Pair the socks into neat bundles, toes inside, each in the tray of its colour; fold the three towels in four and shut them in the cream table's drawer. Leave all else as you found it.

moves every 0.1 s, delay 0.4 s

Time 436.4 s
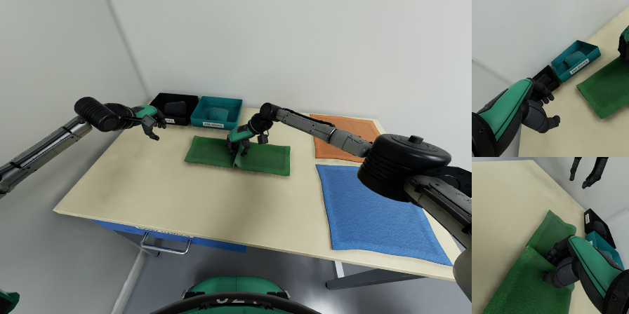C549 R502627366498600500401498517020t515526624i521561625m504561625r488560622l473565610e572560297 L434599364503598521483521404036t515478624i521428625m504428625r487428621l473426609e386565258 E500544

Ri500493499m500494499r500494500l500494500
Rt500503499i500494499m500494499r500494500l500494500
Ri500498499m500494499l500494499
Rm500494500
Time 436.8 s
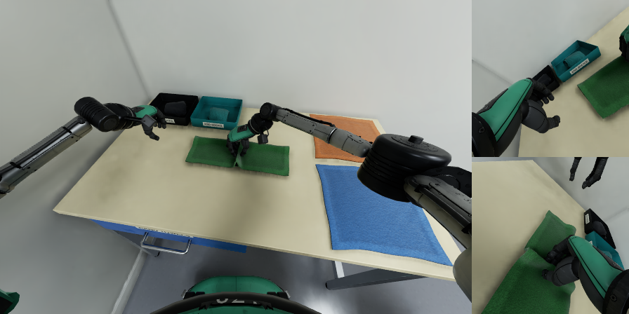C549 R502626366498600500401498517012t515529625i521556626m504557626r488554622l472557610e572560297 L434599364503598521483521404036t515478624i521428625m504428625r487428621l473426609e386565258 E500544

Rm500494499
Rt501513497i499495498m500497498
Rt503529490i498486495m501494496
Rt506542481i498479491m501490494
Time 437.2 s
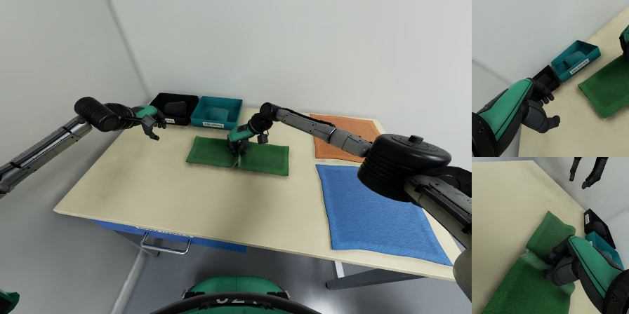C549 R501626366498600500401498517009t514528625i521553626m504553626r488548622l472550609e572560297 L434599364503598521483521404036t515478624i521428625m504428625r487428621l473426609e386565258 E500544

Rt506544477i498477489m501488493
Ri499477488m501487493
Rt507543477i498476488
Rm504487494
